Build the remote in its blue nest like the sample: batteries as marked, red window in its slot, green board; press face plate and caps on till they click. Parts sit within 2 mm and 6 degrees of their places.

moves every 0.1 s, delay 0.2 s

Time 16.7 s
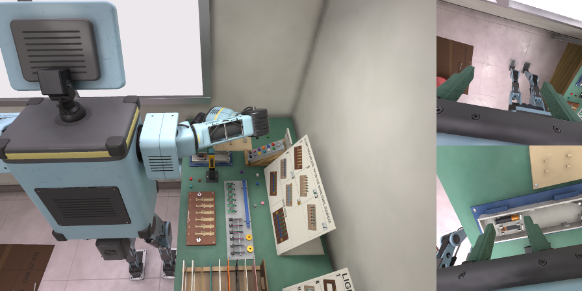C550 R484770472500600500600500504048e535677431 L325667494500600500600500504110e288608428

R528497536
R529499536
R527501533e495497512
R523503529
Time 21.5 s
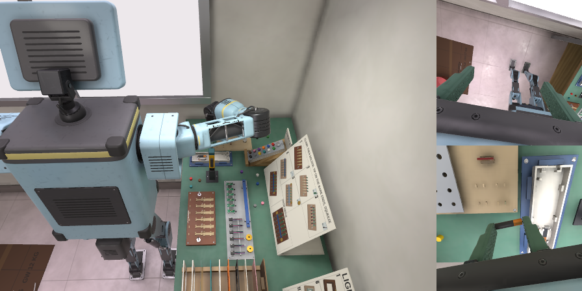C550 R493769482497600500510500401044e536676429 L325667495500600500600500504110e288608428

R491501488498533501500
R491501488498533501497
R492500488499533501500
R492500488499533501500
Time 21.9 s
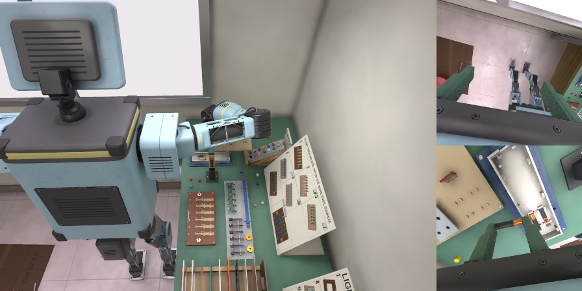C550 R489769477496600499461498408044e536677428 L325667494500600500600500504110e288608428

R491501488498533501500
R491501488498532501500
R491502488498533501500
R492502488498533501497
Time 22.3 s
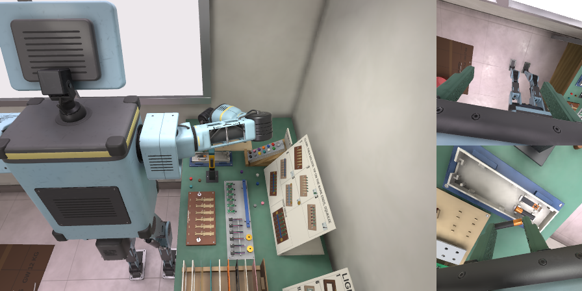C550 R485769471495600500422495437044e537677425 L325667494500600500600500504110e288608428

R492503489498531501500
R493503490498529501500
R494505491499522501497e499500501
R494509492499512500497
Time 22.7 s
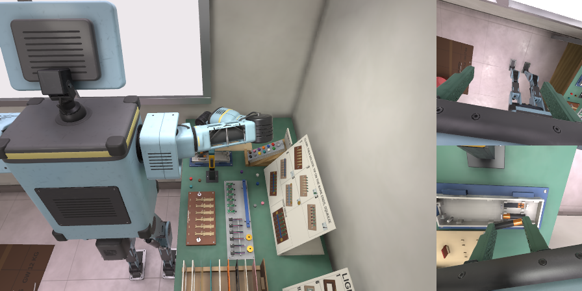C550 R482770466493600500402493481044e537679424 L325667494500600500600500504110e288608428

R495508495500505500497
R498504497500501500497
R500500500500500500497
R500500500500500500497
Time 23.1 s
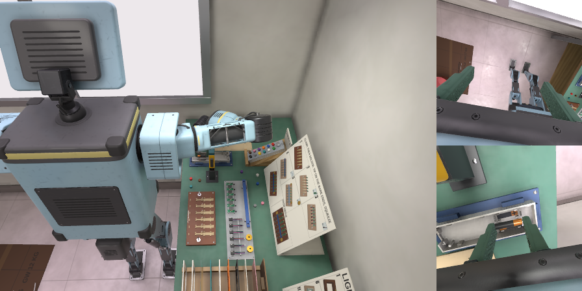C550 R480773463493600500400493498044e537679425 L325667495500600500600500504110e288608428

R500500500500500500497
R500500500500500500497
R500500500500500500497
R500502500500499500497
R500506499500499500497
R500509499500499500497
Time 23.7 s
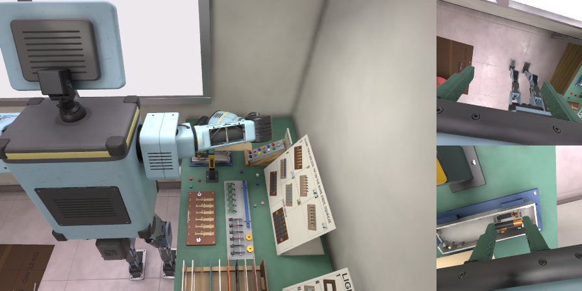C550 R480773463493600500400493497044e537679425 L325667495500600500600500504110e288608428

R500509500
R500508500
R501505500
R501503500500500498500
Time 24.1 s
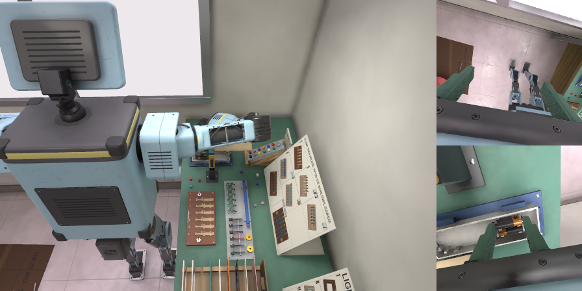C550 R480777463493600500400493496044e536681427 L325667495500600500600500504110e288608428

R501502500500500494500
R499502500500500494500
hold
R500500500500500499500
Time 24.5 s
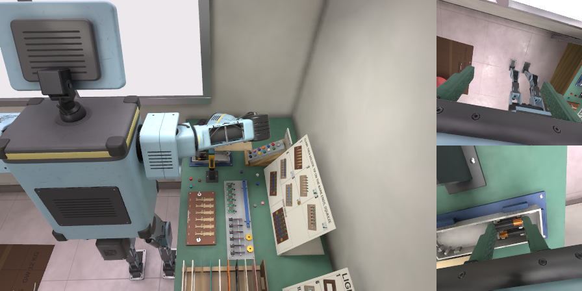C550 R480778463499600500400499496044e535682429 L325667495500600500600500504110e288608428

hold
hold
R500500500500500500510
R500500500500500500504
R500495500
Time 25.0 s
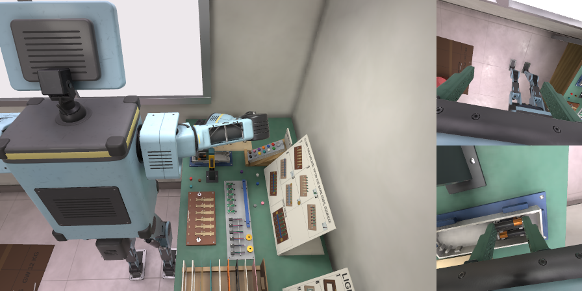C550 R480778463500600500400500496044e535682430 L325667495500600500600500504110e288608428

R500487500
R500482500
R500484500
R500489500
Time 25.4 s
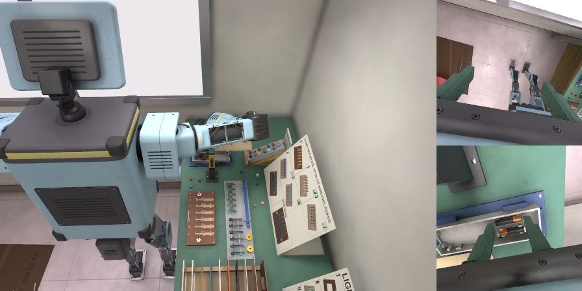C550 R480774463500600500400500496048e536680428 L325667495500600500600500504110e288608428

R500495500
hold
hold
R508497506500493500497
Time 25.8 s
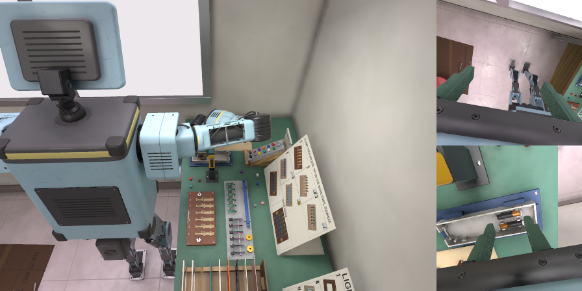C550 R480770463500600500400500496048e536679427 L325667495500600500600500504110e288608428

R517495513500484500497
R522495517500476500497
R524498518500471500500
R525499519500468500497
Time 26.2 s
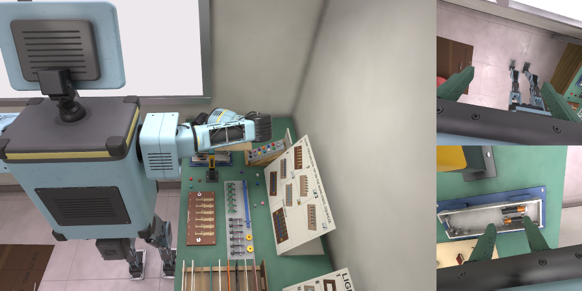C550 R485769467500600500402500480042e537678424 L325667494500600500600500504110e288608428

R524499519500468500500
R524499519500468499500e500495502
R525500519500468499500
R524500519500467500500
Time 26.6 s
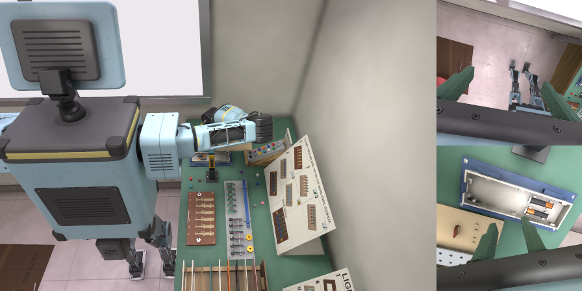C550 R495769475500600500422499438039e538676424 L325667495500600500600500504110e288608428

R524500518500467500500
R525500519501468500500
R524500519500469500500
R522501517500470499500
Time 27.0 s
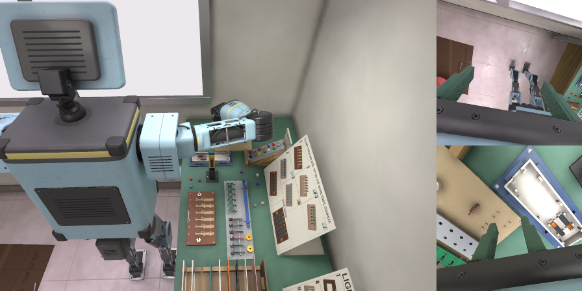C550 R506769483500600500460500408039e537676425 L325667495500600500600500504110e288608428

R519502515500474499500
R515504511500484500500
R511505508500493500500
R507504505
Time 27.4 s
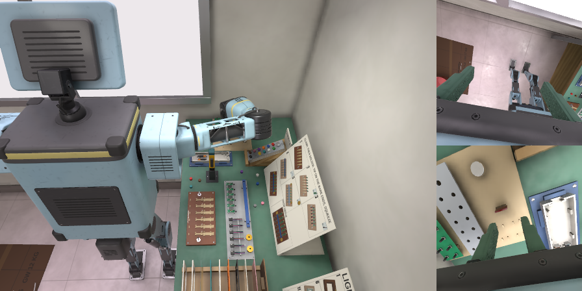C550 R515770491500600500501500400039e536677428 L325667495500600500600500504110e288608428

R502501502
hold
hold
R500506500500501500500
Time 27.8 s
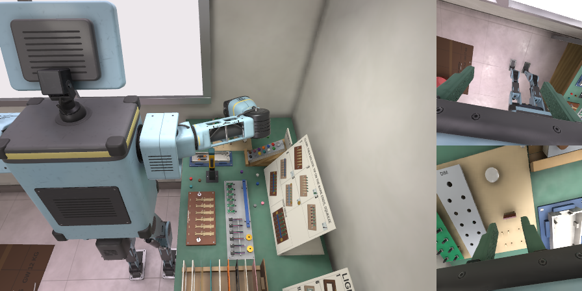C550 R517771492500600500503500400039e536677429 L325667495500600500600500504110e288608428

R500512499e498500505
R500516499500501500500
R500516500
R500513499
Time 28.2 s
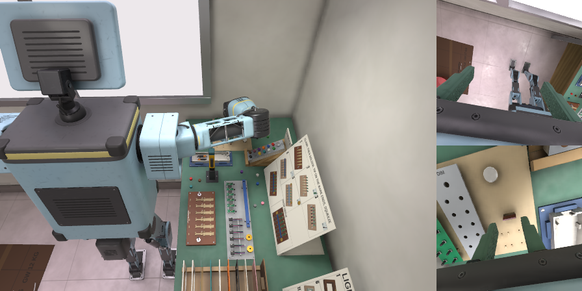C550 R517775492500600500502500400039e535677431 L325667495500600500600500504110e288608428

R500508500
R500504500
hold
hold
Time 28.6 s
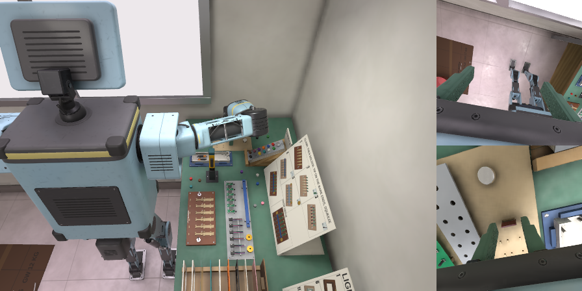C550 R517779492500600500502500400039e534679433 L325667494500600500600500504110e288608428

hold
R500500500500500500497
hold
R500500500500500500497
hold
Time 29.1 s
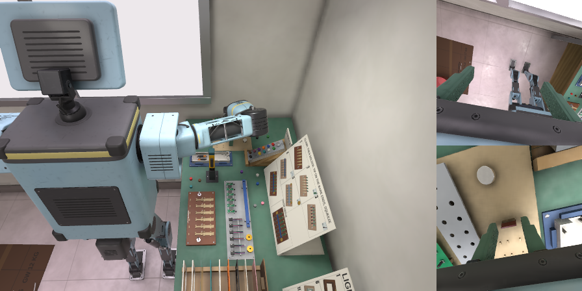C550 R517779492500600500502500400036e534679433 L325667495500600500600500504110e288608428

R500500500500500500497
hold
R500500500500500500497
hold
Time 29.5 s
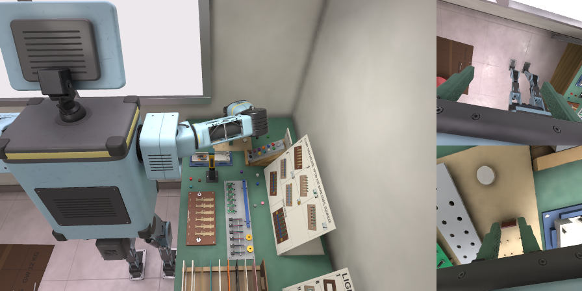C550 R517779492500600500502500400030e534679433 L325667495500600500600500504110e288608428

R500500501500500500497
hold
R500500500500500500497
hold
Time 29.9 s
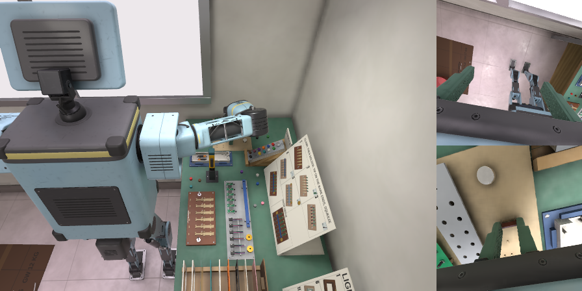C550 R517779492500600500502500400025e534679433 L325667495500600500600500504110e288608428

R500496500
R500488500
R499480495499500500500
R498475485497500500500
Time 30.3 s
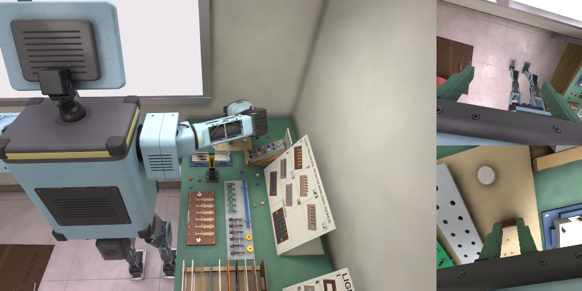C550 R517777492500600500502500400024e534678432 L325667495500600500600500504110e288608428

R497478473495500500500
R495487461493499500500
R494496457493499500500
R495500460494500500500
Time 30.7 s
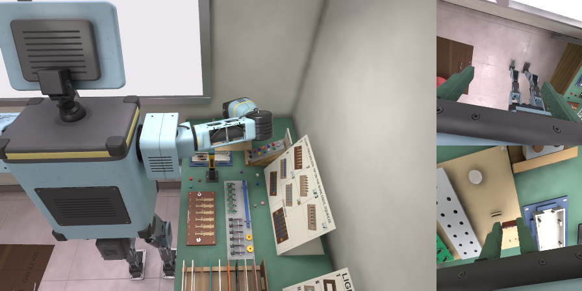C550 R516768481500600493502493400024e538675423 L325667494500600500600500504110e288608428

R496503470495500500500
R497506480
R498505489
R499502496
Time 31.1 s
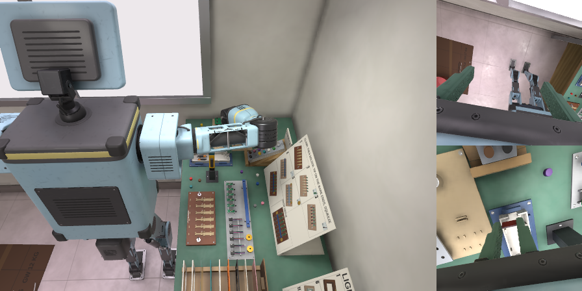C550 R514769467501599487503487401024e540675415 L325667495500600500600500504110e288608428

hold
hold
R500506500499500500500
R499511500
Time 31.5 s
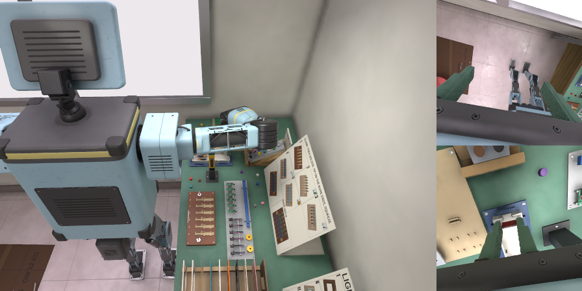C550 R514769466501599487503487401024e540675415 L325667495500600500600500504110e288608428

R499510500
R500506501
R501504500
R502504500
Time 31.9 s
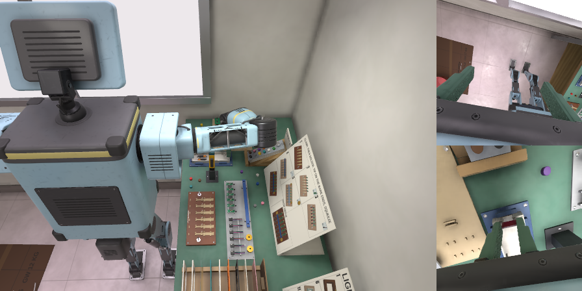C550 R514773467501599486503486401024e539676417 L325667495500600500600500504110e288608428

R501504500
R500504500
R500503501
R500502501501500500500
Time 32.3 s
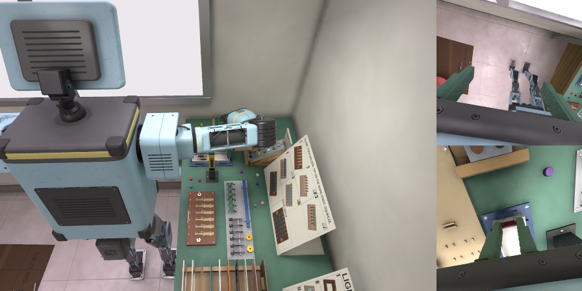C550 R514775466501599486503486401024e539676418 L325667495500600500600500504110e288608428

R500502500504500500500
R500502499508500500500
R500502498509500500500
R500502498508500501500
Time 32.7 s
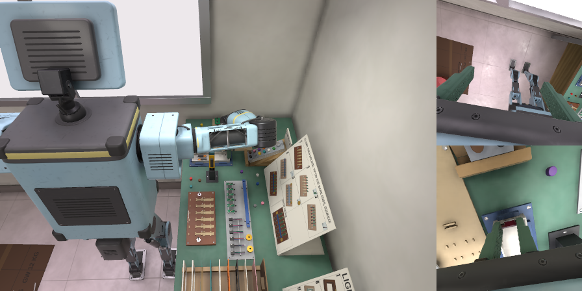C550 R514776467501600492503492400024e540676416 L325667495500600500600500504110e288608428

R500501499505500501500
hold
hold
R500500500500500500505
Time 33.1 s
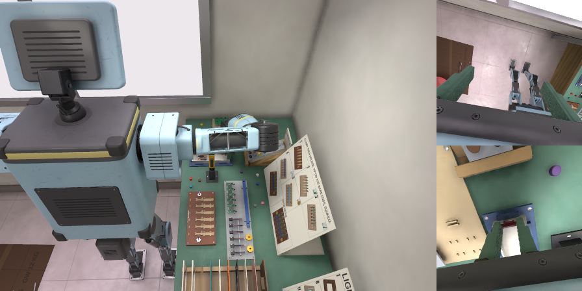C550 R514776466500600500503500400024e541675412 L325667494500600500600500504110e288608428

hold
R500499500
R500492500
R500484500
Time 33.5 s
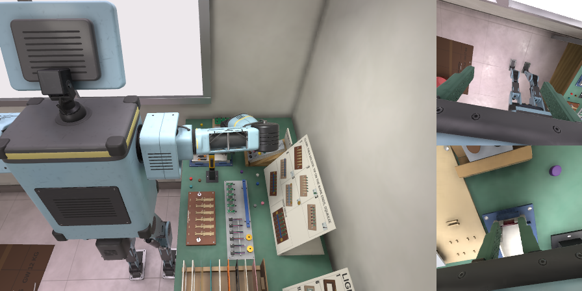C550 R514776466500600500503500400029e541675412 L325667495500600500600500504110e288608428

R500482500
R500485500
R500492500
hold
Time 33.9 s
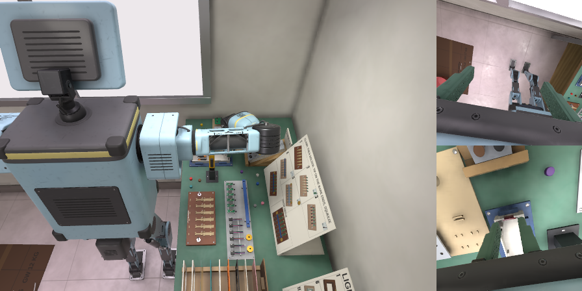C550 R514769466500600500503500400029e541674408 L325667494500600500600500504110e288608428

hold
R498496513501493500536
R496492526501485500500
R495494535502477499500
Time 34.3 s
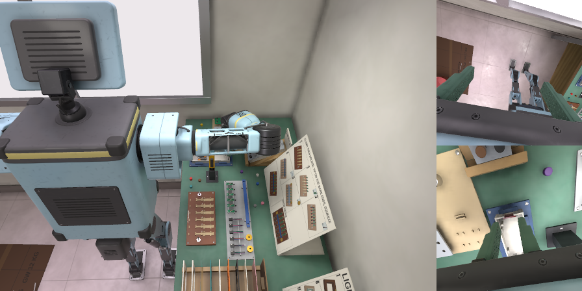C550 R514768468500600501507501400035e541674409 L325667494500600500600500504110e288608428

R495498539502471499500e494501532
R494499541503468499500
R494498542504467498500
R494500539503467498500
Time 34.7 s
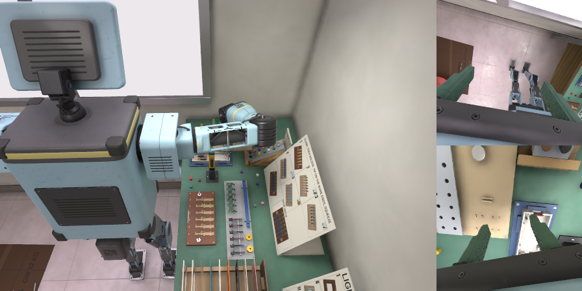C550 R511766485500600504546504411065e538674422 L325667495500600500600500504110e288608428

R494499541503467498500
R494500541503468497500
R494500540503468497500
R494500540503467497500
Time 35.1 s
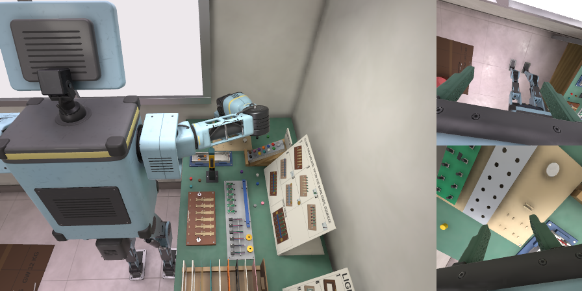C550 R508766502500600508583505444065e533676435 L325667495500600500600500504110e288608428

R494500540503467496500e483501529
R495501537503470496500e482502528
R496501534503474496500
R496503526502485498500
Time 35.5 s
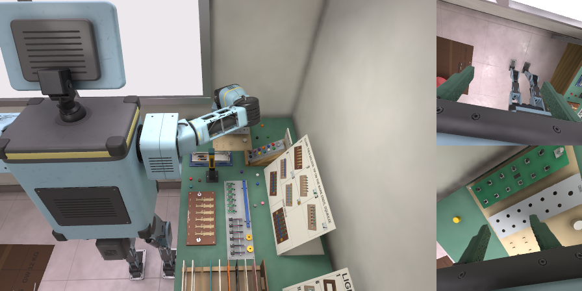C550 R506767521500599512600501493065e525677448 L325667495500600500600500504110e288608428

R497506517
R499504508501499500500
hold
hold
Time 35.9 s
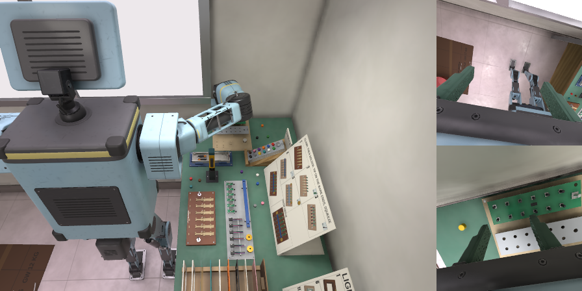C550 R505768528499599514600500503065e520680454 L325667495500600500600500504110e288608428

hold
hold
R501507500
R501514500
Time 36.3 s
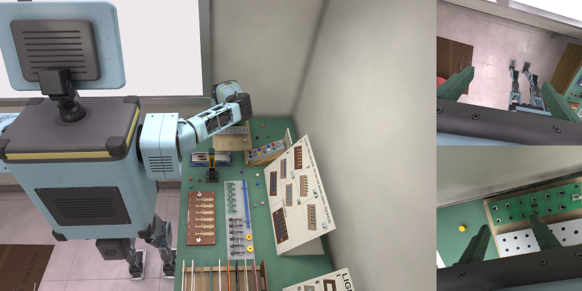C550 R505768528499599514600500503065e521680453 L325667495500600500600500504110e288608428

R501518500
R501517501
R500514500
R499508500
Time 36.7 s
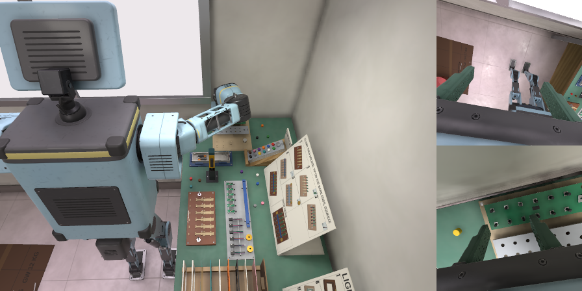C550 R505776528499599514600500503065e519683455 L325667495500600500600500504110e288608428

R500504500
hold
hold
hold
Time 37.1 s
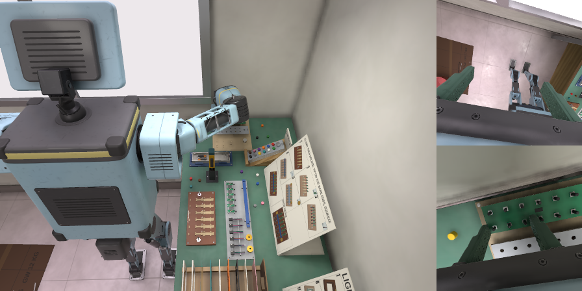C550 R505777528499599514600500503065e518685455 L325667495500600500600500504110e288608428

R500499500499500500495
hold
R500500500500500500495
hold
R500500500500500499495
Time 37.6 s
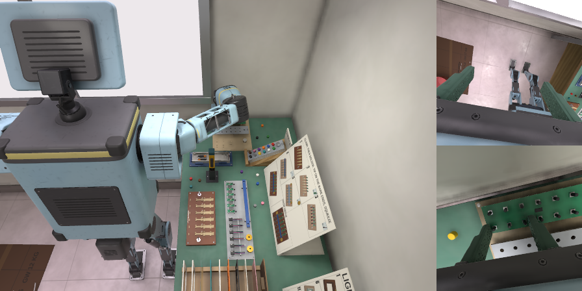C550 R505777528499599514600500503055e518684455 L325667495500600500600500504110e288608428

R500500500
R500500500500500500500
hold
R500494500500500500495
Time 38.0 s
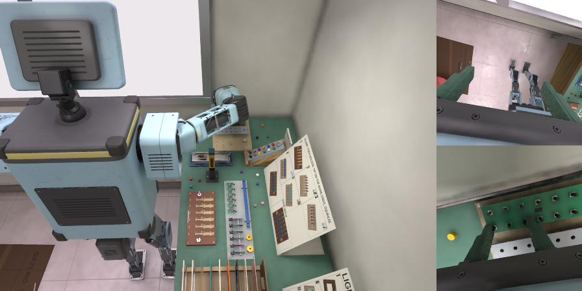C550 R505777528500599514600500503054e518684455 L325667495500600500600500504110e288608428

R500484500
R496478491
R490479475
R485485461501500500500
